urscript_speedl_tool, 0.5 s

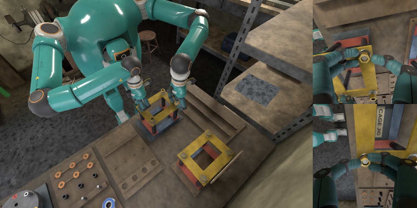R -103 573 421, 0 100 0, 65 0 -76, 11, tips 0 -15 129, 12 13 130, -12 14 130. L 69 574 425, -1 100 -1, 41 -1 -91, 23, tips 0 21 129, 12 -19 130, -12 -20 130. Base. Camera 705, -4 80 60, 100 5 0

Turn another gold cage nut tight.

speedl(in_tool([-0.001, 0.003, 0.001, 0.00, 0.00, 2.14]), a=5) # right
rq_move(255) # right
set_thumb([0.000, 0.000, 0.000]) # right
set_index([0.000, 0.000, 0.000]) # right
set_middle([0.000, 0.000, 0.000]) # right
speedl(in_tool([-0.001, 0.000, 0.001, -0.02, 0.00, -2.19]), a=5) # left
rq_move(209) # left
set_thumb([0.000, 0.000, 0.000]) # left
set_index([0.000, 0.000, 0.000]) # left
set_middle([0.000, 0.000, 0.000]) # left
set_base([0.000, 0.000, 0.000])
